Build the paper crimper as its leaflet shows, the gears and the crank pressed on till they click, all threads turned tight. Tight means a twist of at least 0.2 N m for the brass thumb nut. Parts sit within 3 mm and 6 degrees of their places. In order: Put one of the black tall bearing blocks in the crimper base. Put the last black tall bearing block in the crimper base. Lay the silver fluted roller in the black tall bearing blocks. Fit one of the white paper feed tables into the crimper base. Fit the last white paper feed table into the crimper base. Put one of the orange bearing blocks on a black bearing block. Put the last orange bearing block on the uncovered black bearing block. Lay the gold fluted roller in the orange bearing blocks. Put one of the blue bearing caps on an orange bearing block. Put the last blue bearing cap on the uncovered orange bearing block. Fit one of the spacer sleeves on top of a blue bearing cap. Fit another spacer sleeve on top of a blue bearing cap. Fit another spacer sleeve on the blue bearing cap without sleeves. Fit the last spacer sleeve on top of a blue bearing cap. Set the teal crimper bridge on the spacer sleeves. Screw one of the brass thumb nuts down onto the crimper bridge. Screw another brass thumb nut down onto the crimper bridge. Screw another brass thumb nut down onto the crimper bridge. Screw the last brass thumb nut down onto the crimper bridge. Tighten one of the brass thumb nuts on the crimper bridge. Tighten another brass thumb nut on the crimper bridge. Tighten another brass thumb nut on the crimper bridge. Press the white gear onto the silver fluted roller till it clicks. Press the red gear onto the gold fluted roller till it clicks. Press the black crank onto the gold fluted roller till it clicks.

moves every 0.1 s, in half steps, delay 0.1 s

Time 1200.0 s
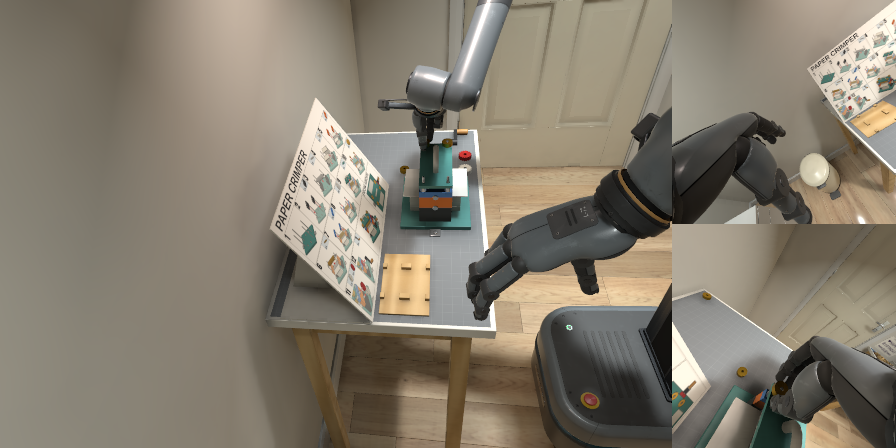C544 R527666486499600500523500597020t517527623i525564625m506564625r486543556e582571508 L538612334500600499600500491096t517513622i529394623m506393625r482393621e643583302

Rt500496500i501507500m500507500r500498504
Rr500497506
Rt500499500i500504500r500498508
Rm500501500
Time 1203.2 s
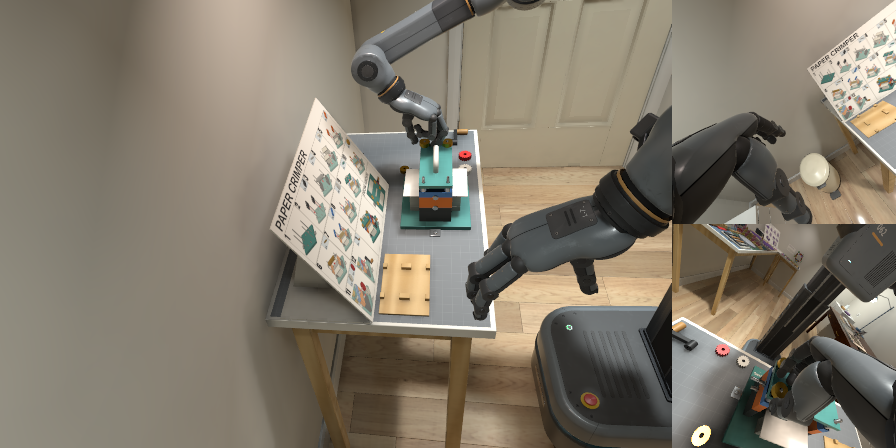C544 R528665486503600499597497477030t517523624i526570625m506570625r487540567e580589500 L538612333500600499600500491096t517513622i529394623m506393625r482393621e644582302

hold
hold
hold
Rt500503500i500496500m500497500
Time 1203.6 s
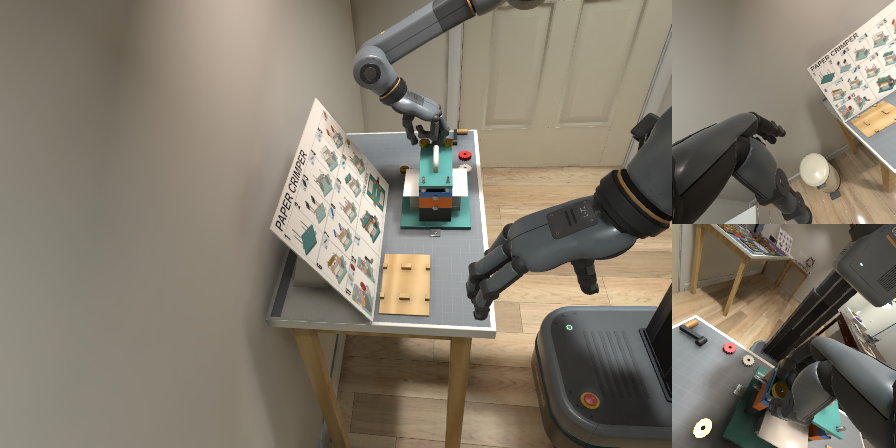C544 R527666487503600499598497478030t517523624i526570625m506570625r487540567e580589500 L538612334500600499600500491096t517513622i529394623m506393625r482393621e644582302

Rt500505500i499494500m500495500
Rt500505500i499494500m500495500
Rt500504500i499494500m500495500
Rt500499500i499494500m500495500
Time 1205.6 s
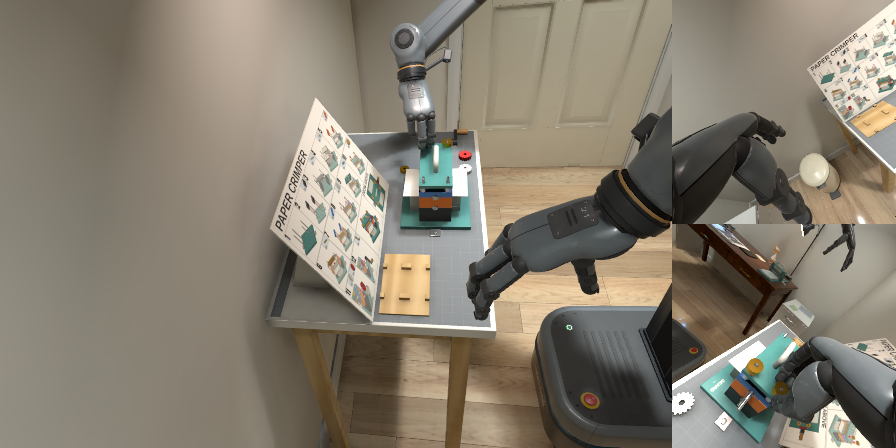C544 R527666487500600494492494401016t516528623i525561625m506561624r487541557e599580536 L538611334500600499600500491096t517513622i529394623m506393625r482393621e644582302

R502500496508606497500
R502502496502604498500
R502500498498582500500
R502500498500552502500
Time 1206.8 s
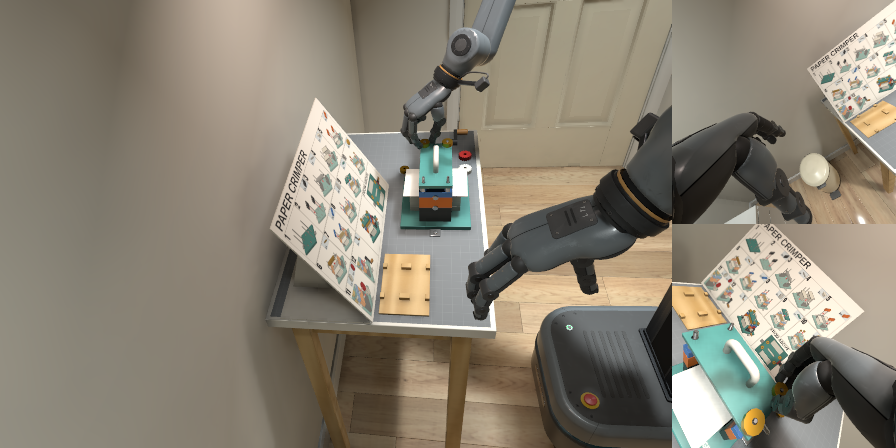C544 R527666486500600499401499483016t516527624i525560625m506560624r486543557e600554530 L538612334500600499600500491096t517513622i529394623m506393625r482393621e644582302

R500500498499602494500t504515496m500497499e477544495
R500500498499604488500e470544483
R502500498497604490500
R502500498497606494500e458516446
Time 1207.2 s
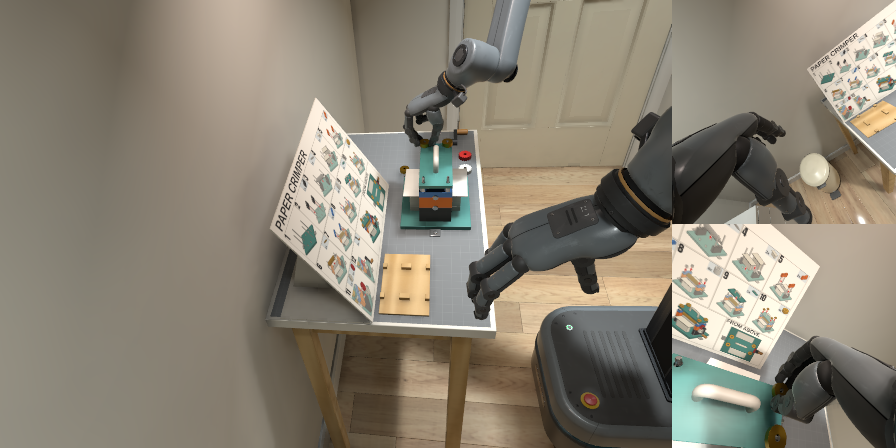C544 R526666486503600496420505559016t516527624i525560624m506561624r486543557e593562526 L538611334500600499600500491096t517513622i529394623m506393625r482393621e644582302

R502500498500606498500
R502500496504606500500
R500500496510606501500e460536434
R499500494512598499500
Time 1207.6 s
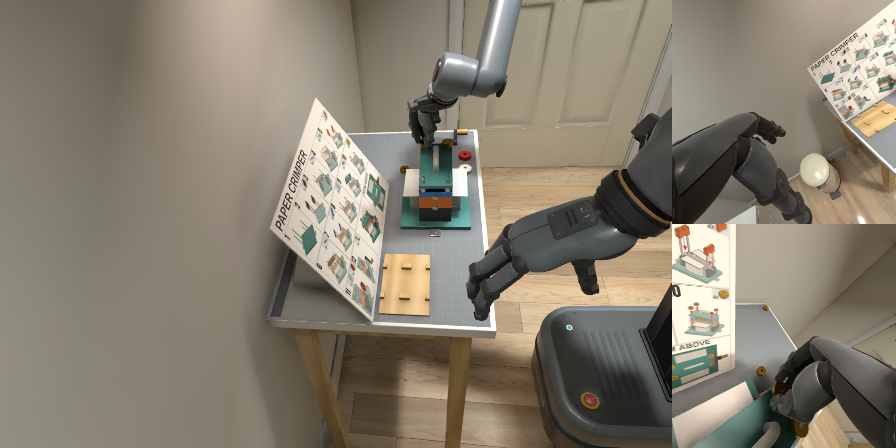C544 R527666487501600494476506597016t517528624i525561625m506561624r486543557e587566518 L538611334500600499600500491096t517513622i529394623m506393625r482393621e644582302

R499500494508562499500
hold
hold
hold
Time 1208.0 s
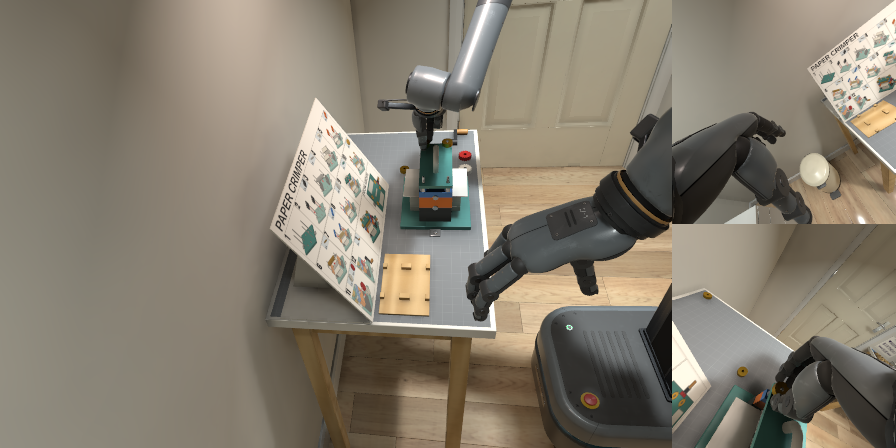C544 R527666486500600500523500597016t517529623i525562625m506562625r486543557e583571509 L538612333500600499600500491096t517513622i529394623m506393625r482393621e644582302

R500500496500500500500t502509498i499493498
Rt500503499i500498499m500499499
Rt500499500i500501500m500501500
Rt500499500i500501500m500501500
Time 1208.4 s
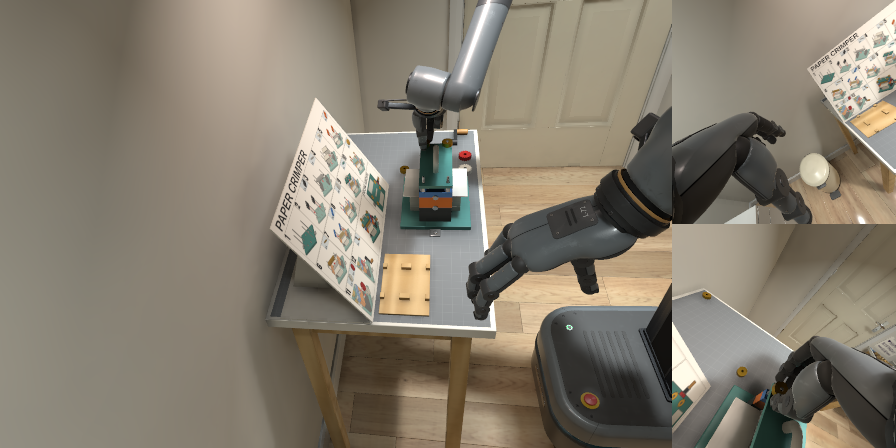C544 R527666486500600500523500597018t517528623i525563625m506562625r486543557e582572509 L538612334500600499600500491096t517513622i529394623m506393625r482393621e644582302

Rt500498500i500501500m500502500
Rt500497500i500502500m500502500
Rt500494500i501506500m500507500r500499502
Rt500497500i501507499m500507500r500499505
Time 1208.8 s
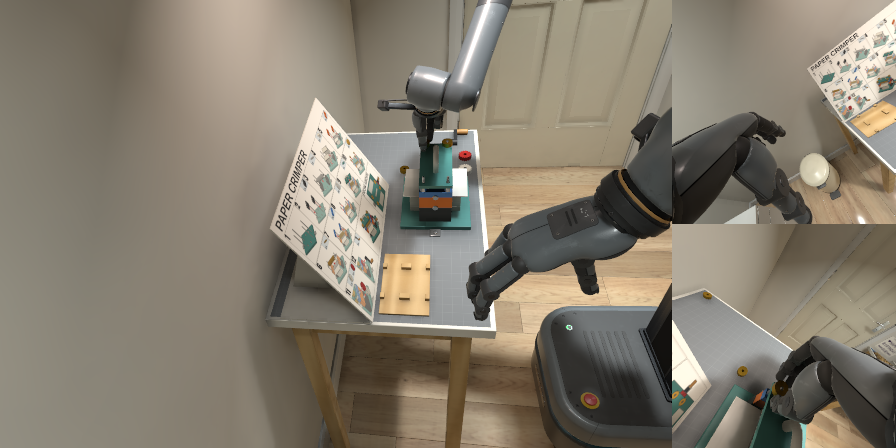C544 R527666486500600500523500597022t517526623i525565625m506565625r486543557e582572509 L538612334500600499600500491096t517513622i529394623m506393625r482393621e644582302

Rr500497507
Ri500502500m500501500r500498507
R500498502498492500500i500499500r500499505
R498494504490456501500r500500503e518474536
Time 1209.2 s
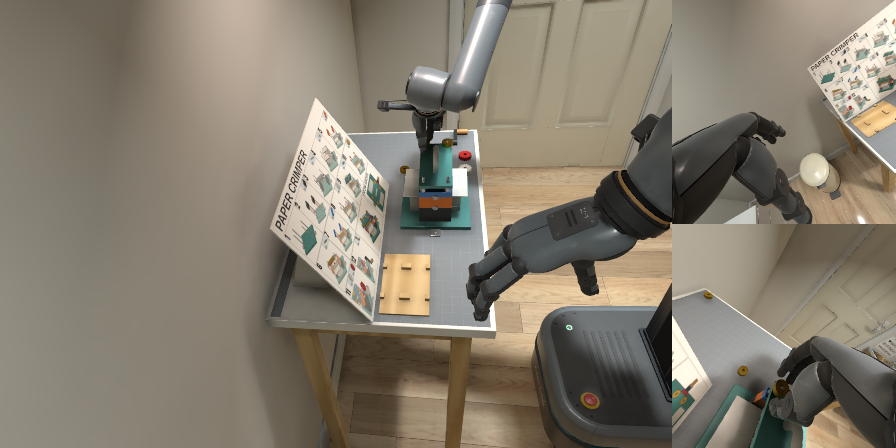C544 R527666486500600500523500597031t517523623i526572624m506571625r487540563e582572509 L538612333500600499600500491096t517513622i529394623m506393625r482393621e644582302

R499488506480418500500
R500488504480400498500r500500501e544458573
R502492502488396497500e543466562
R500498498496394498500e540478554
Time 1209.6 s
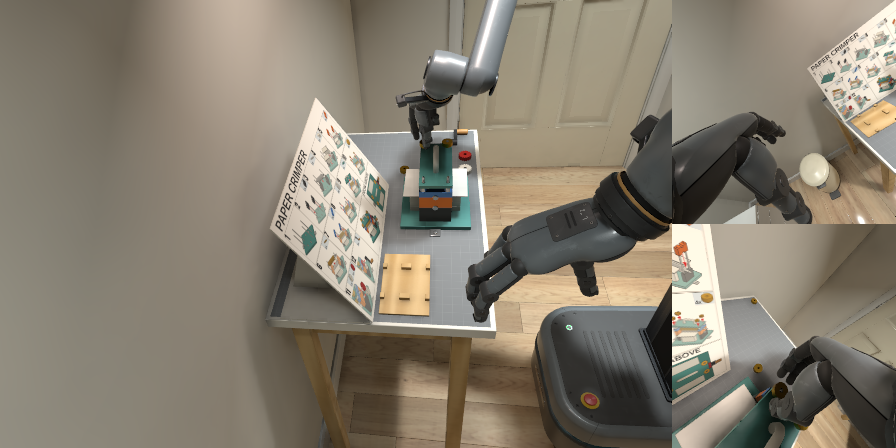C544 R526664486503599489473511596030t517523623i526570624m506570625r487540566e588565520 L538612333500600500600500491096t517513622i529394623m506393625r482393621e644582302

R500502496504394504500
R502506496510394515500
R506508495508394521500
R508506499504394516500
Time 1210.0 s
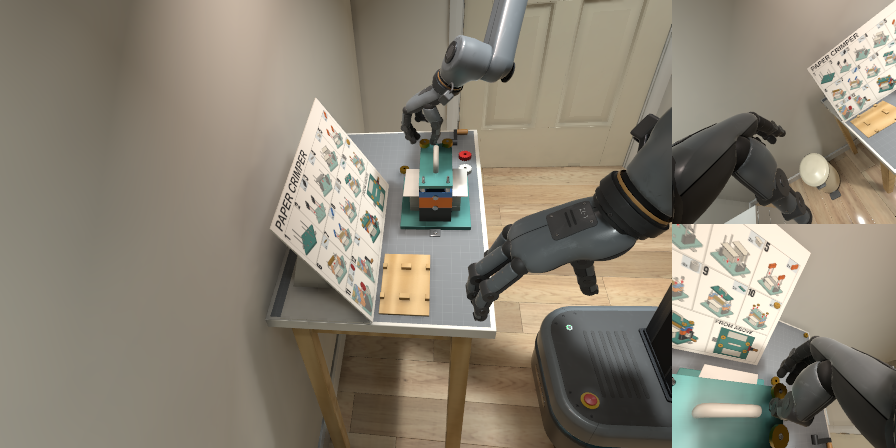C544 R527665486504600498408505539030t517523623i526570624m506570625r487540567e600563534 L538612333500600500600500491096t517513622i529394623m506393625r482393621e644582302

R504504502501394506500
R500502504498396502500
R498500500498394500500
R498500500498394500500
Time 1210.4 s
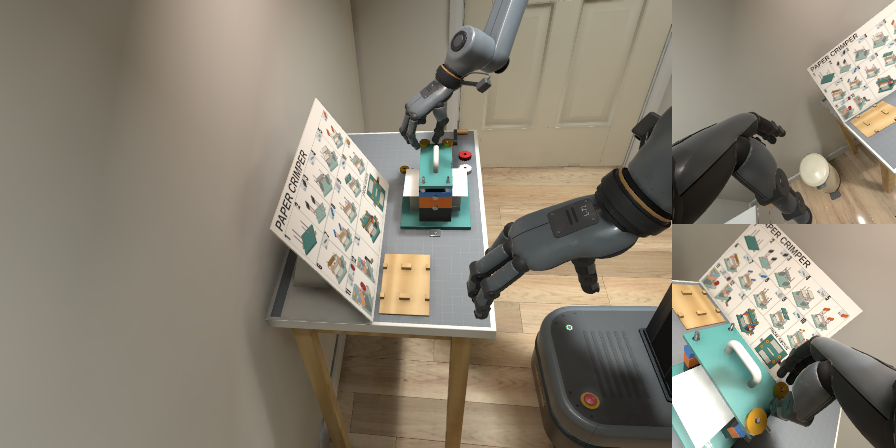C544 R528665486500600500407500463030t517523623i526570624m506570625r487540567e605561538 L538611334500600499600500491096t517513622i529394623m506393625r482393621e644582302

R496496500498394502500e463478456
R498494502494396505500e469522477
R501496506490396503500e473564495
R499496510484394502500e471592493
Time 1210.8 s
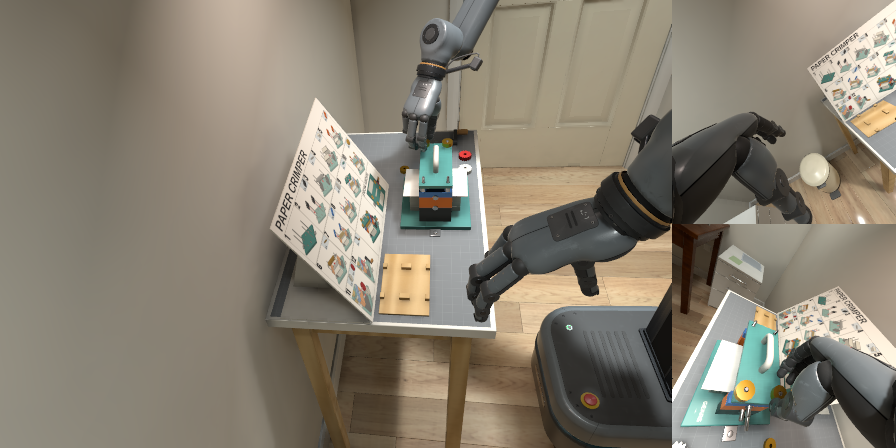C544 R527665485498600497461497408030t517523623i526570624m506570625r487540567e598564533 L538612333500600500600500491096t517513622i529394623m506393625r482393621e644582302

R499498512482394500500e456596467
R497500506488396497500e440586430 Le498502500
R494498499494398497500
R496498496500410498500
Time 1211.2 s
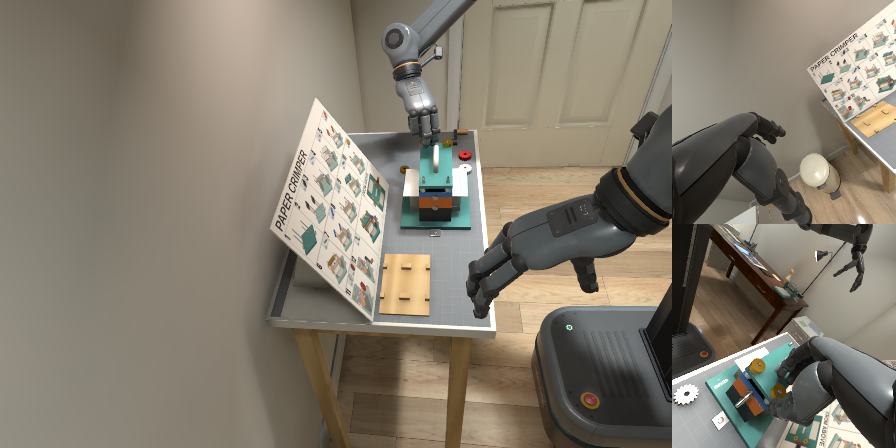C544 R527664487504599487537487408030t517523623i526570624m506570625r487540567e587583521 L538611334500600499600500491096t517513622i529394623m506393625r482393621e643582302

R498498496502424500500
R498500498502430500500
R502506498507418507500
R501510494510408519500e487486455
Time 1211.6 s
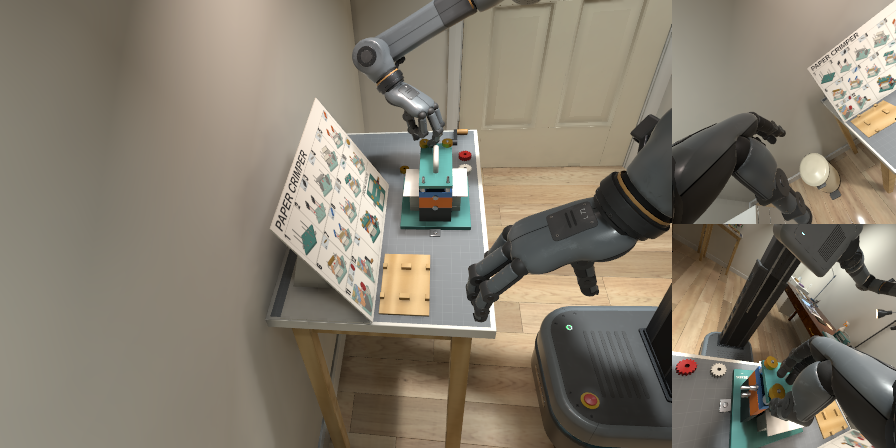C544 R527664487510599492582487444030t517523623i526570624m506570625r487540567e581594502 L538612334500600499600500491096t517513622i529394623m506393625r482393621e644582302

R499506494508436515500
R500502496503474508500
hold
hold
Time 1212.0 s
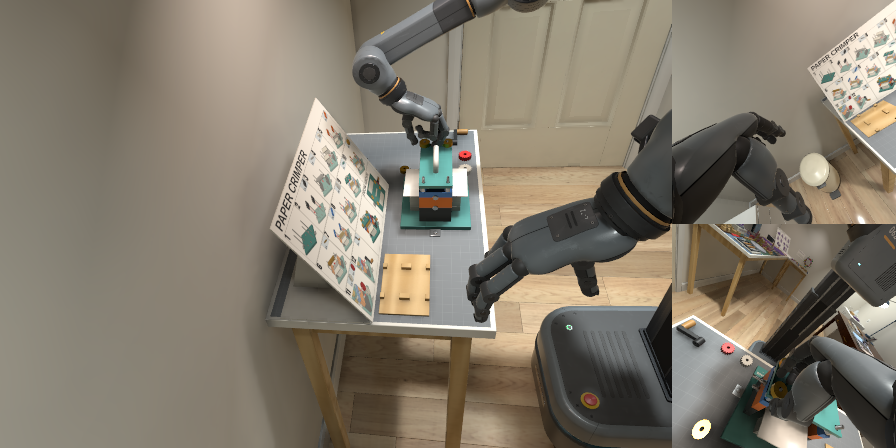C544 R528666486503600499598497478030t517523623i526570624m506570625r487540567e580590500 L538612333500600500600500491096t517513622i529394623m506393625r482393621e644582302

R498500500
hold
Rt500504500i500496500m500495500
hold
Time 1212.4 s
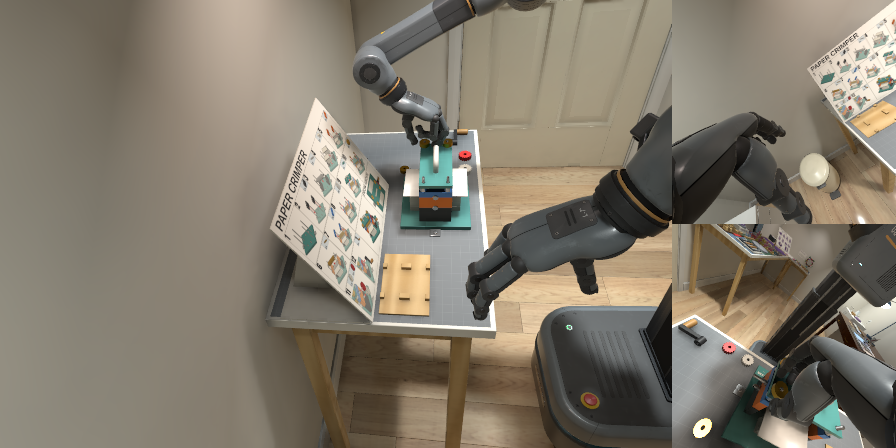C544 R527666486503600499597497478030t517523623i526570624m506570625r487540567e580590500 L538612334500600499600500491096t517513622i529394623m506393625r482393621e644582302

Rt500504500i500496500m500494500
Rt500504500i500496500m500494500
Ri500496500m500494500
Rt500498500i500496500m500494500
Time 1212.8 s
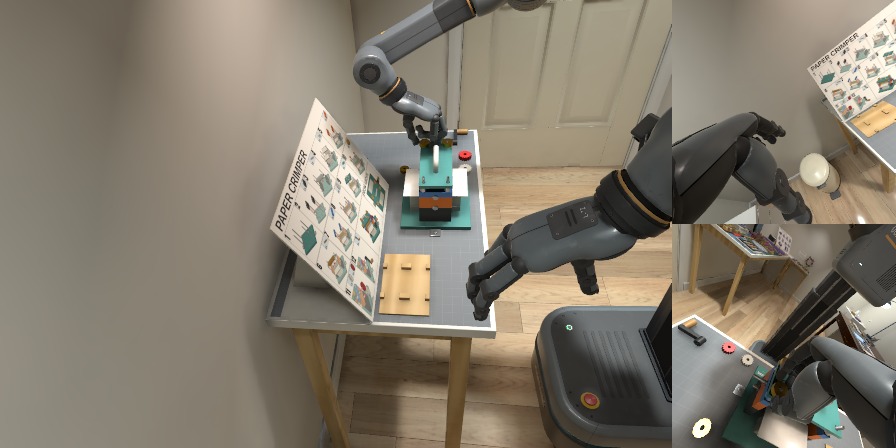C544 R527666486503600499597497478020t517527623i525565624m506563625r487540567e580590500 L538612334500600499600500491096t517513622i529394623m506393625r482393621e644582302

Rt500498500i500498500m500499499
Rt501505499m500497499
Rt501511498i500497499m500495498r500500497
Rt501515497i500495498m500493497
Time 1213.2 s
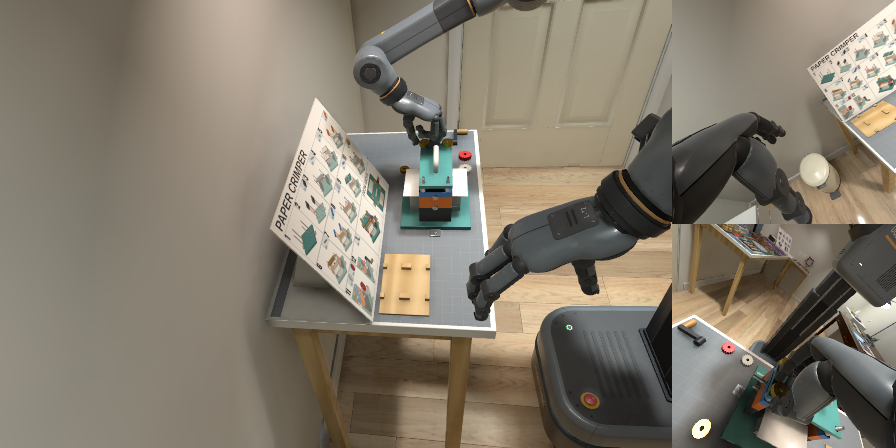C544 R527666486503600499597497478019t517527623i525563625m506562625r487540566e580590500 L538612333500600499600500491096t517513622i529394623m506393625r482393621e644582302

R498500500500520496500t501513497i500494498r500500497
R498502500497560488500t501513497i499493498m500492496r500500497
R500504502492588487500r500500497
R500504504493592493500
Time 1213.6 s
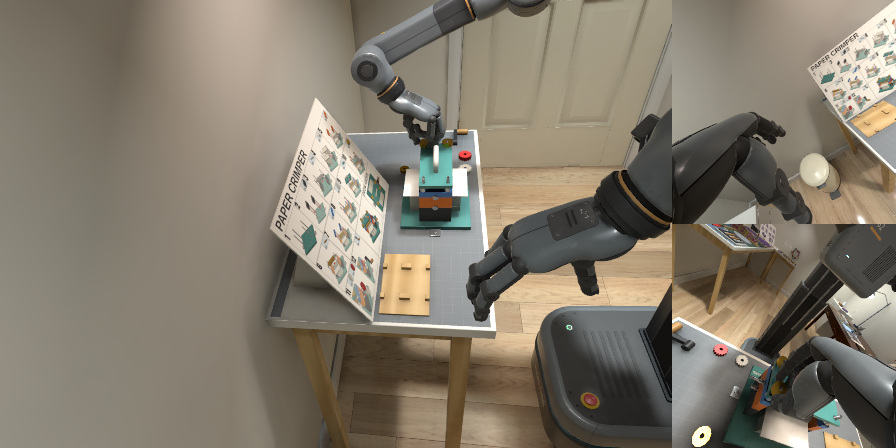C544 R527666486507600496587492451016t517529623i525563624m506561625r487540562e582595504 L538612333500600499600500491096t517513622i529394623m506393625r482393621e644582302

R502502502498588498500m500492497r500500497
R504500500500592500500e556462623
R504500498500600500500
R504500498504606502500r500501498
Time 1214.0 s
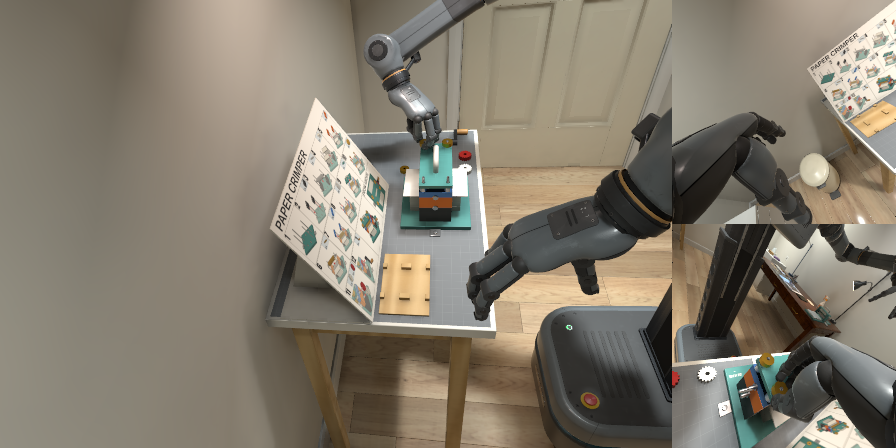C544 R527666487504600491536490407016t516529623i525563624m506561625r487540559e593587529 L538612333500600500600500491096t517513622i529394623m506393625r482393621e644582302

R504500496512606503500
R501500494514606500500e556438554 Le500500502
R501500494510606497500r500501499
R501500494506604497500
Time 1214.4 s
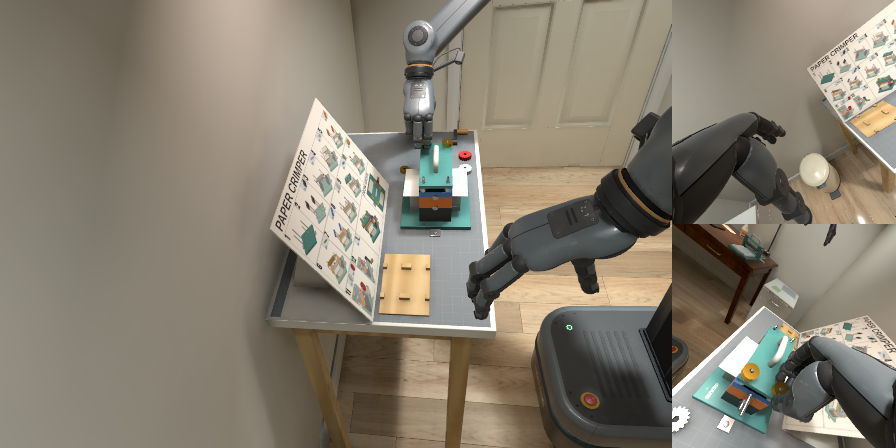C544 R527666487499600498468498405016t516529624i525562624m506561625r487541558e603578540 L539611334500600499600500491096t517513622i529394623m506393625r482393621e644582302

R501502494502598500500
R502500496498572500500
R502500498500540500500t504515496i500496499m500493497r500501499
R502500498502522500500
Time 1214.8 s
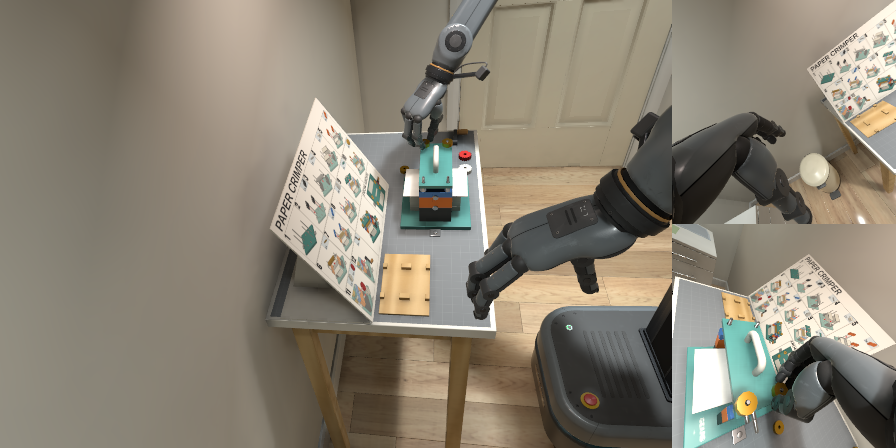C544 R527666486500600499415500447016t515528624i525561624m506561625r487542557e603562537 L538611334500600499600500491096t517513622i529394623m506393625r482393621e644582302

R502500498500518500500
R502500498500518500500
R499498492500518502500e490480481
R497496490498518502500e500498500 Le498506500
